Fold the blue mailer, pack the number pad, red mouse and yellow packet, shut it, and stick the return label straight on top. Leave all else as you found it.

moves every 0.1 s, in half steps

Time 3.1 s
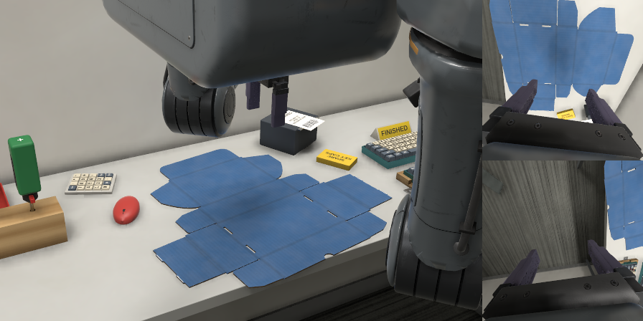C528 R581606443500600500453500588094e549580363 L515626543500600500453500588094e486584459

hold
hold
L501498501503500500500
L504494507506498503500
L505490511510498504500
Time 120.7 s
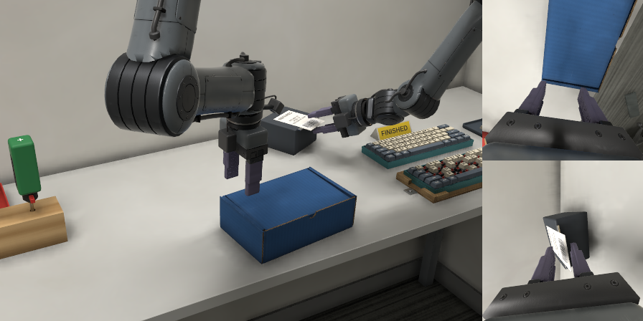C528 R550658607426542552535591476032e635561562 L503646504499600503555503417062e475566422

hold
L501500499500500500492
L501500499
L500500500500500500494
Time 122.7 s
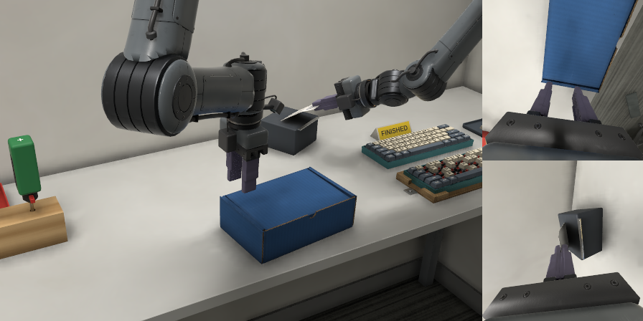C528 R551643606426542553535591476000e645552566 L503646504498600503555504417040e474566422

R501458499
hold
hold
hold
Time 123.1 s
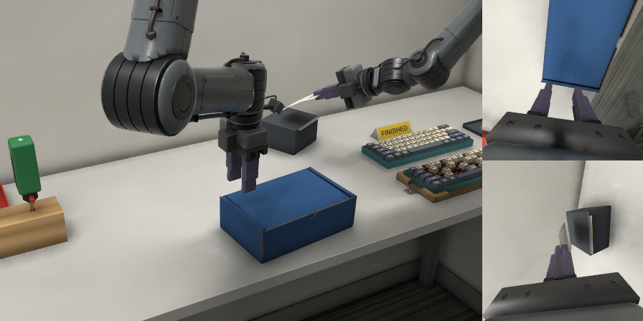C528 R551638606426542553535591476000e647548568 L503646504498600503555503417040e474566422

Le494500500
R500498500 L500498500
Re505502511 Le487512501
Re510506516 Le483524500
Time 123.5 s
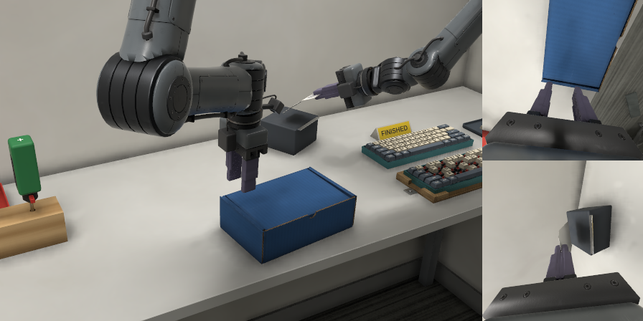C528 R551638606426542553534591476000e648549569 L503645504498600503555503417040e472567422

Re514510512 Le480528502
R500500500e513510507 L500500500e480524502
Re508508506 Le484520501
L500502500
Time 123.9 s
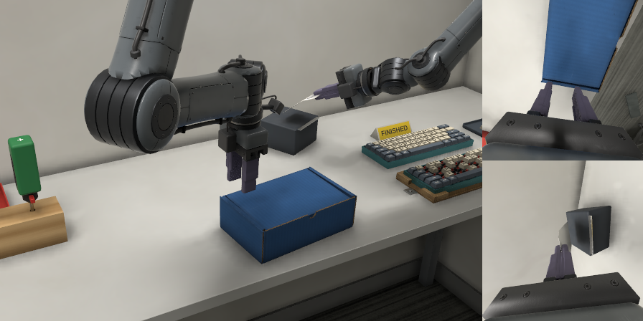C528 R551638606426542553535591476000e650551571 L503646504498600503555504417040e468572423

hold
L500500500
hold
hold
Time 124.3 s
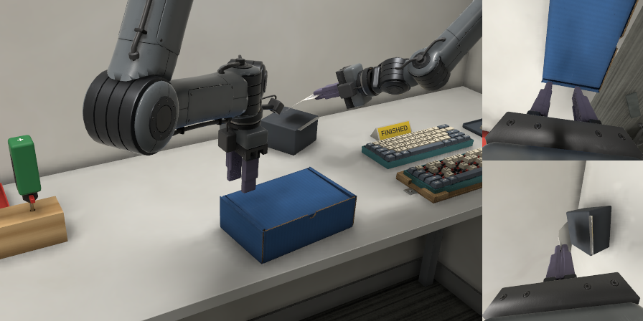C528 R551638606426542553534591476000e650551571 L503646504498600503555504417040e468572423

R483498461500504500500
R466496424500508500500
R458498407500510500500
R460496411500512500500
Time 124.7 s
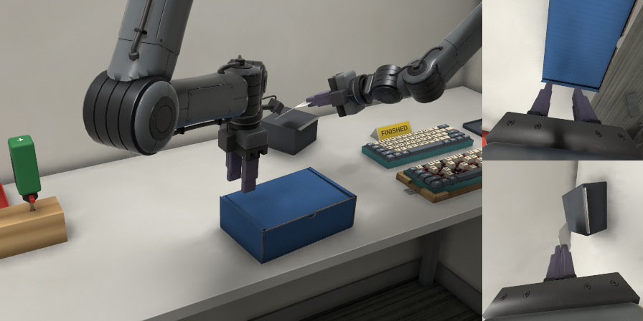C528 R544637590429542557533591474000e648557564 L503646504498600503555503417040e468572423

R462496414500512500500
R464498410500510500500
R468496409500510500500
R472496410500512500500
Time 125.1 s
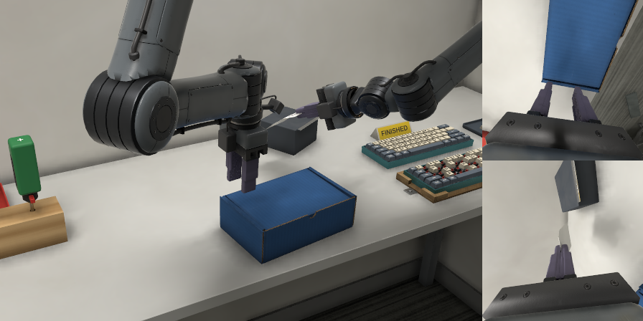C528 R536636571435542563531591471000e643568550 L503646504498600503555503417040e468572423

R481500408500512500500e469540427
R488502406500510500500
R494502404500510500500
R498502402500510500500
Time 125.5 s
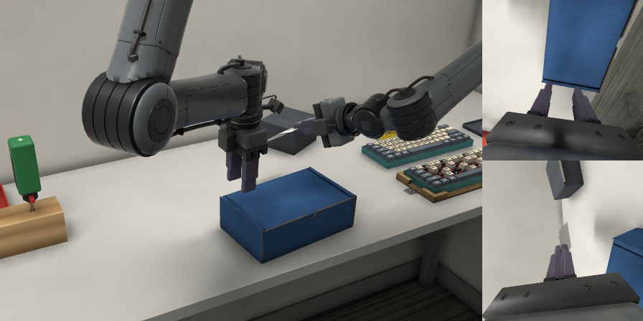C528 R534636549440543568529590468000e636575533 L503646504498600503555504417040e467573423

R498502402500510500500e478502393
R498502405501512501500e482486374
R501504402500512500500e479474371
R499504404500510500500e470474388
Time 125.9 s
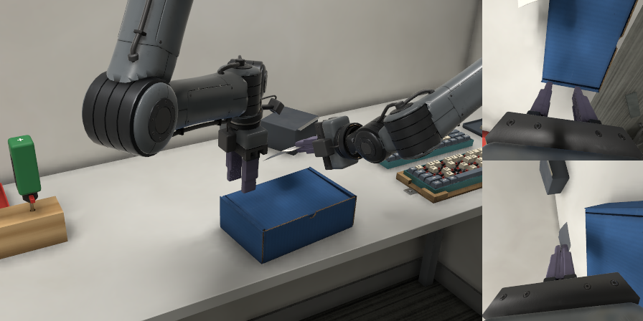C528 R534637528446542573526591466000e631573507 L503646504498600503555503417040e467573423

R499502407500510500500e464470396
R498504411500510500500e457472411
R490516432e452484441
R483526461500504500500e453498468
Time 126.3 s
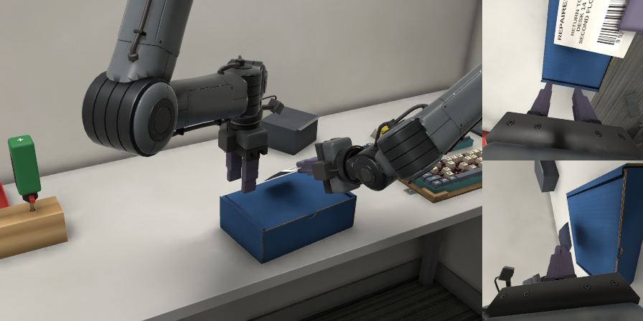C528 R532639511450542576524591465000e622567488 L503646504498600503555503417040e467573423

R486530486e464506485
R494532494e476506495 L500500500
R506534494
R509534489
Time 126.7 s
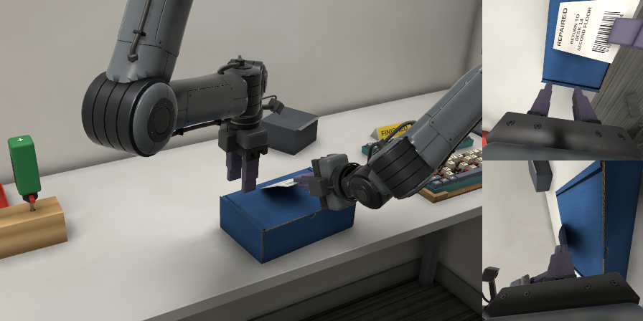C528 R532647509451542576523591465000e615568485 L503646504498600503555504417040e467573423

R507534487
R506534492
R504532493
R504528496
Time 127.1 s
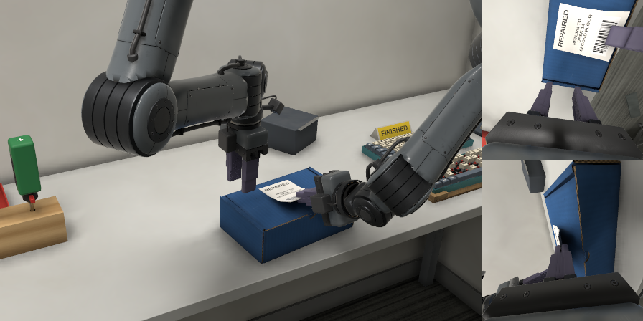C528 R533654507451542576523591465000e609569484 L503646504498600503555504417040e467573423

R501516499
R500506500
hold
hold
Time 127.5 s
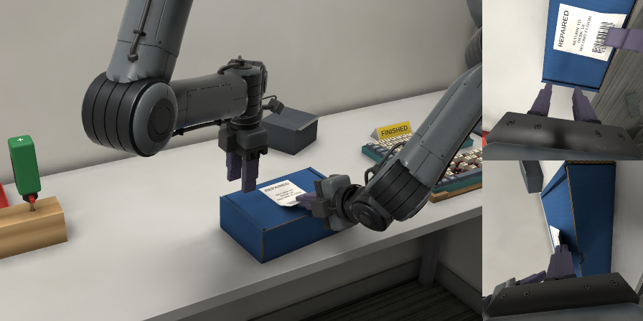C528 R533655506451542576523591465000e607569484 L503646504498600503555504417040e467573423

L535510525
L568522548
L579526560
L578526553
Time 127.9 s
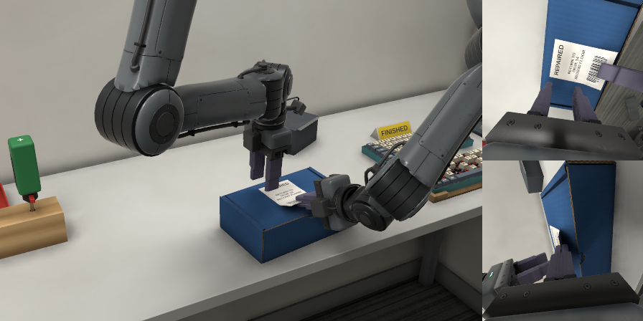C528 R533655507451542576523591465000e607569484 L517650514498600503555504417040e467580437

L564534541
L545540529
L522534515
R501500499500500500511 L507524504
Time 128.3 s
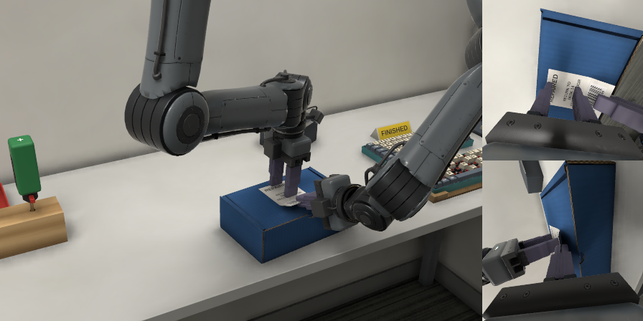C528 R533655507451543576524590464000e607569484 L525657520498600503555503417041e475584447

L499514499
hold
hold
hold
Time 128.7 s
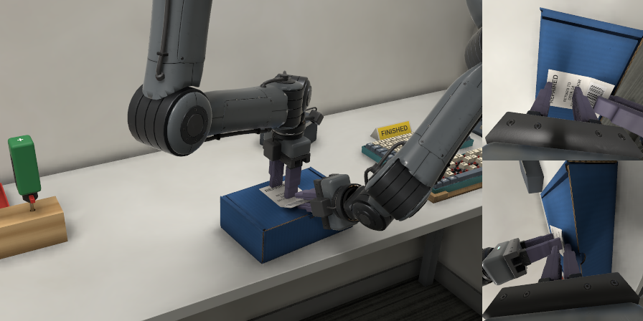C528 R533655507451542576523591465011e607569484 L525658520499600502555503417041e477584446

hold
R503500497
R517492489
R534482478
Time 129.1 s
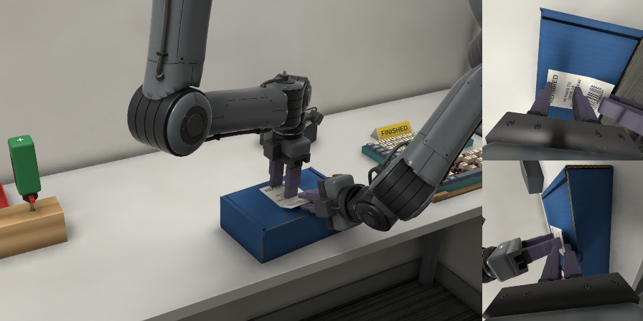C528 R536654505451542576523591465011e608569483 L525658520499600502555503417041e477584446

R543476478
R541472485e548472487 L499504499
R541470488e548470487 L502484493
R538472488500500500500 L509464483
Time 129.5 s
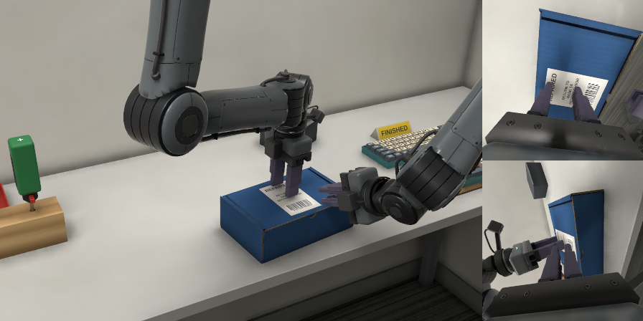C528 R545648501451543576524590464011e618564480 L526656518498600503555503417040e475584446

R521482493 L521472467
R507494499 L529496453
L522518465
L509528486
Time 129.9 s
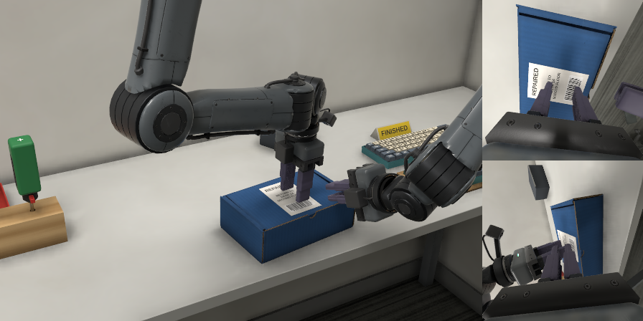C528 R547646500450543576523591464011e621562480 L530656511498600503555504417040e470583448

L503526497
L500520500
hold
L500508500
hold
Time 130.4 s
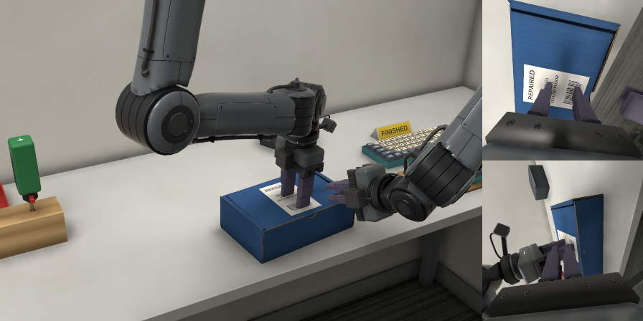C528 R547646501450542576523591465011e621562480 L531658511498600503555503417040e473583446

R500500500
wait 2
R538486525500500500540 L492470494501500501540
R575470550500500500540 L480434488501500501540
R592464559500500500540 L461434476500500500540
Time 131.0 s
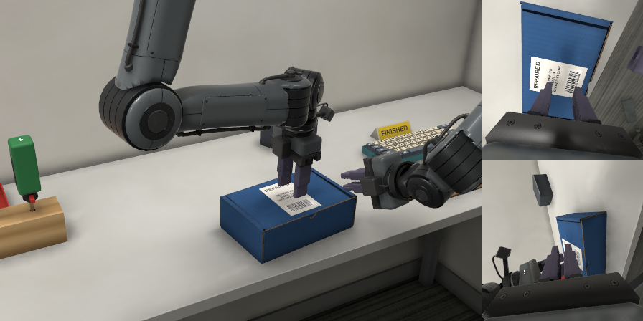C528 R557642508451543576524590464019e631560485 L528649509498600504555504417040e466582448

R588464557500500500540 L436452459499500499540
R584464553500500500540 L422464447500500500540
R579466551501500501540 L423468449500502500537e449448424
R550480535501500501539 L423468452e467442413
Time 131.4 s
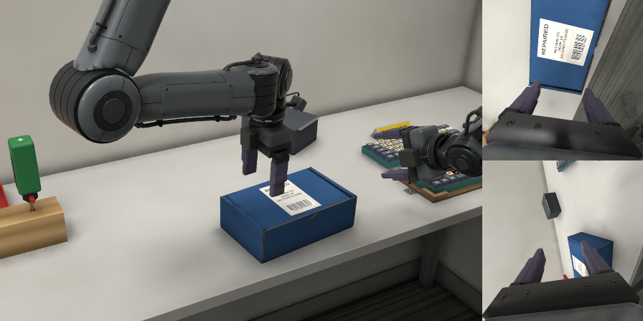C528 R575635519450543575524590464077e650552496 L511641498498600503555504416084e454573435

R515494510 L426470449e484440408
L432474455e505448412
L443478463e529454417
L454482472e548460423
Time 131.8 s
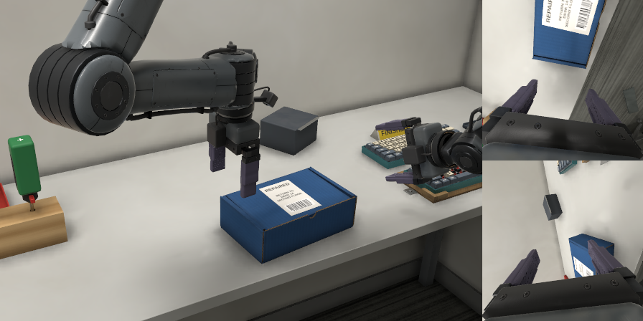C528 R576634520450542576523591464094e651551498 L498635489499600503554503416094e456561414

L469492482
hold
hold
hold
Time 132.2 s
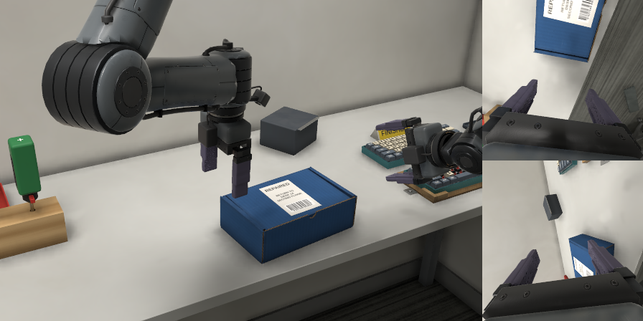C528 R576635520450542576523591465094e651551497 L495635488498600503555504416094e462558407

hold
hold
L500500500
hold
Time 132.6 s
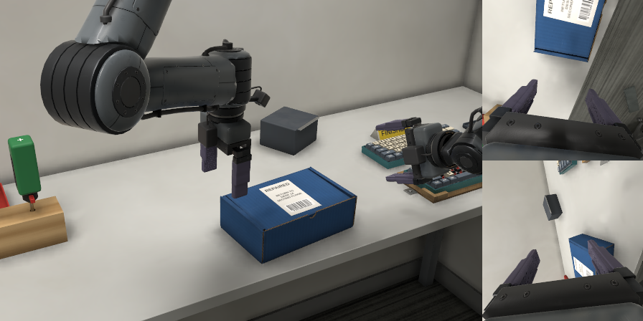C528 R576635519450542576523591465094e651551497 L495635488498600503555504416094e461558408

hold
hold
hold
hold
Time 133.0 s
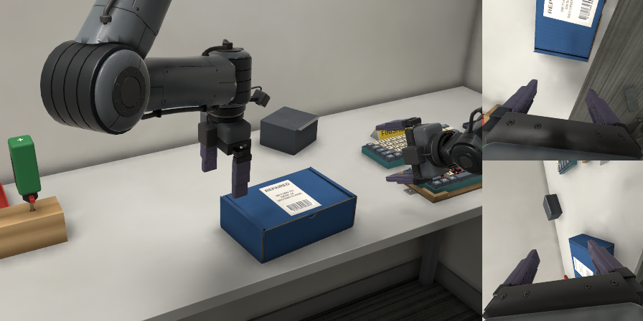C528 R576635519450542576523591464094e651551497 L495635488498600503555504416094e461558408

done
